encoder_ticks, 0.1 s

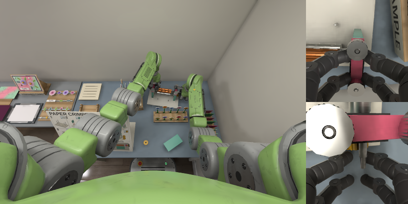R joints 4 13 8 75 153 97 155, 581 -222 48, 25 3 -97, 96 -16 24, 9, tips 18 -12 147, 18 12 147, -18 12 146, -18 -12 146. L joints -20 42 11 34 147 104 69, 618 -3 103, 0 0 -100, 16 99 0, 9, tips 19 12 145, 18 -13 145, -18 -13 145, -18 12 146. Torso joints 802. Base. Head 0 62. Camera 99 -1 850, 47 0 -88, 0 -100 0
2094,2192,2139,2899,3790,3157,3811,9,18,-12,147,18,12,147,-18,12,146,-18,-12,146,1815,2522,2173,2434,3724,3234,2829,9,19,12,145,18,-13,145,-18,-13,145,-18,12,146,802,0,0,2048,2048,2753

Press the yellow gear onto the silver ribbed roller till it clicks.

2085,2194,2138,2897,3789,3155,3820,9,18,-13,147,18,13,147,-18,12,146,-18,-12,146,1815,2526,2170,2431,3724,3231,2828,0,18,-23,121,18,33,109,-18,35,104,-18,-36,107,802,0,0,2048,2048,2753
